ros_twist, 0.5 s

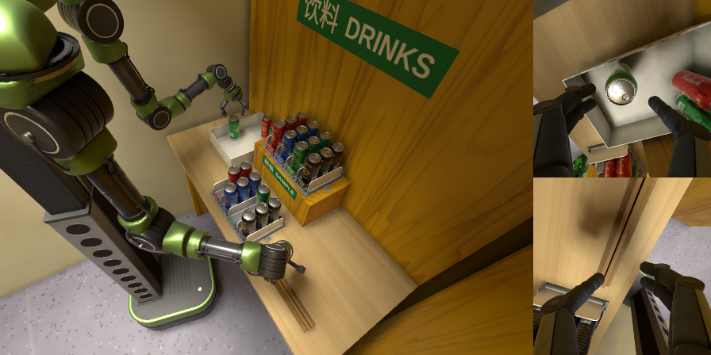R 474 -379 131, 0 -1 -100, -71 -70 1, 49, tips 0 -33 145, 12 32 146, -12 33 146. L 503 443 176, 0 0 -100, 98 -17 0, 73, tips 0 46 145, 12 -44 147, -12 -44 146. Base. Camera 293 -662 1010, 23 60 -77, 96 -29 6

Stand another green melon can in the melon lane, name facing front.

right_twist: {linear: {x: 0.000, y: 0.000, z: 0.000}, angular: {x: 0.00, y: 0.00, z: 0.00}}
right_gripper: {position: 0.049}
right_thumb: {thumb_x: 0.000, thumb_y: 0.000, thumb_z: 0.000}
right_index: {index_x: 0.000, index_y: 0.000, index_z: 0.000}
right_middle: {middle_x: 0.000, middle_y: 0.000, middle_z: 0.000}
left_twist: {linear: {x: -0.001, y: -0.002, z: -0.072}, angular: {x: 0.01, y: -0.02, z: 0.00}}
left_gripper: {position: 0.057}
left_thumb: {thumb_x: 0.000, thumb_y: -0.019, thumb_z: 0.000}
left_index: {index_x: 0.000, index_y: 0.017, index_z: 0.000}
left_middle: {middle_x: 0.000, middle_y: 0.017, middle_z: 0.000}
cmd_vel: {linear: {x: 0.000, y: 0.000}, angular: {z: 0.000}}
